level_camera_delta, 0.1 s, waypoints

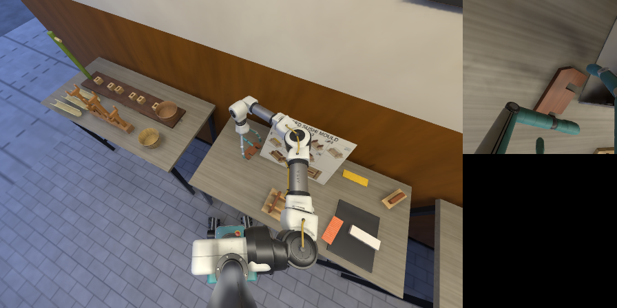R 98 996 532, 23 95 -21, 70 -31 -65, 145, tips 0 53 155, 80 46 200, -79 46 200. Base. Camera 1019, 0 90 43, 100 0 0

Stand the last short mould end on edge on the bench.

R502524499500501500499t500500500i500500500m500500500 B500500500
